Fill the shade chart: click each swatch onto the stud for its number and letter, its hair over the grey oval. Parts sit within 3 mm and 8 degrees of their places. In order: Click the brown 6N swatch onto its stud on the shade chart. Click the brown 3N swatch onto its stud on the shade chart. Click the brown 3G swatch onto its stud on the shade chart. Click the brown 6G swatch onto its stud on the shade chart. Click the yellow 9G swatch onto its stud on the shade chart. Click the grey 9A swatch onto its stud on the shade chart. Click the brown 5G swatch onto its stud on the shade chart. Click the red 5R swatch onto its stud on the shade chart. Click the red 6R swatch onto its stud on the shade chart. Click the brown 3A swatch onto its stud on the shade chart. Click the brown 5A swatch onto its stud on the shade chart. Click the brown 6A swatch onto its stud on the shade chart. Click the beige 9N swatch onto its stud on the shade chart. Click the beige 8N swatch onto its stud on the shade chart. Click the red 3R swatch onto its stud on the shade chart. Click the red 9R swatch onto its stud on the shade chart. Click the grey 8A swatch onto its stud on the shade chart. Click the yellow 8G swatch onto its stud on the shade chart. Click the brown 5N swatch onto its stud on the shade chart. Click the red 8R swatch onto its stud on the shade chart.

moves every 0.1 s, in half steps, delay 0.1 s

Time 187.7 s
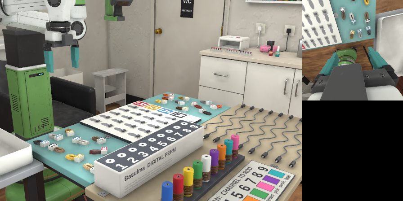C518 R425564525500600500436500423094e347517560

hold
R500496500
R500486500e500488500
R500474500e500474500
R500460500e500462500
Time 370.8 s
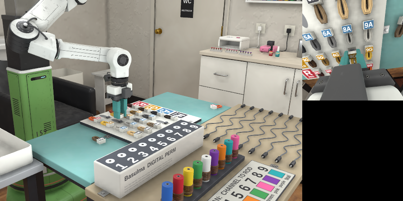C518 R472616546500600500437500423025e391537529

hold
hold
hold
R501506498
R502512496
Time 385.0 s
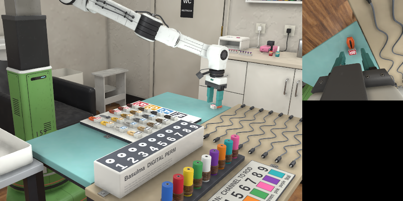C518 R577620602500600500551500414051e499532580

R499514502
R498504499500500500460
R500500500500500500461
hold
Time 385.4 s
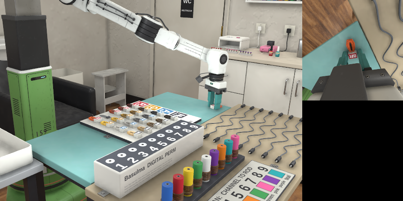C518 R577624602500600500550500413035e499534583

hold
hold
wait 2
R498476499
R494452498e498472460
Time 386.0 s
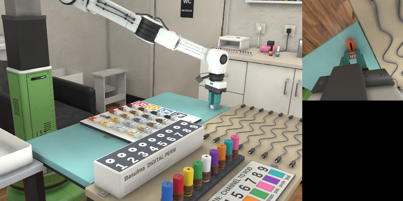C518 R577624602500600500550500413025e499534583

R478438491500492500500e486466431
R455442483502482501500e471468409
R425452472502470501500e453474391
R406462465500460500500e440478390
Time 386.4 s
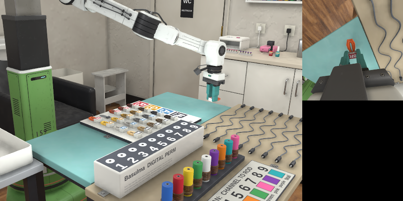C518 R574615601500600500553499415025e496528570

R396476462499452502500e432484399
R396486462499450502500e433486413
R398496463501450503500e430484420
R399498461502450501500e428486428
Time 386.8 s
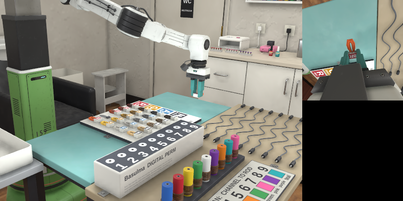C518 R552608593501600499579499438025e483524548

R396500462500450500500e426482434
R396500462500450500500e427480441
R398500463499450502500e428476445
R399500461499450502500e427476452
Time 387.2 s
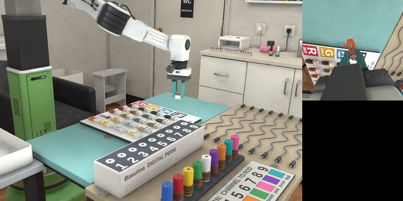C518 R530607585501600500595499470025e467520534

R397500461499452502500e424470455
R399500461500452500500e422464458
R398500463500452500500
R398500463500450500500
